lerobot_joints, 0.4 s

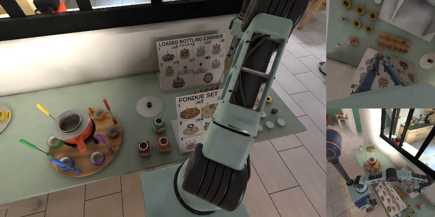R joints 37 51 5 55 -4 76 -70, 550 -367 260, -3 1 -100, -60 80 3, 12. Torso joints 405. Base. Camera -11 118 750, 55 -13 -83, -23 -97 0
{"j1.pos": 37.3, "j2.pos": 50.7, "j3.pos": 5.0, "j4.pos": 55.1, "j5.pos": -4.5, "j6.pos": 76.3, "j7.pos": -69.8, "grip.pos": 8, "t1.pos": 405.4, "forward.pos": 0.0, "left.pos": 0.0, "turn_left.pos": 0.0}

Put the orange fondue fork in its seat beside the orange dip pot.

{"j1.pos": 32.4, "j2.pos": 41.0, "j3.pos": 5.6, "j4.pos": 65.1, "j5.pos": -4.1, "j6.pos": 76.2, "j7.pos": -64.0, "grip.pos": 0, "t1.pos": 405.3, "forward.pos": 0.0, "left.pos": 0.1, "turn_left.pos": 0.0}
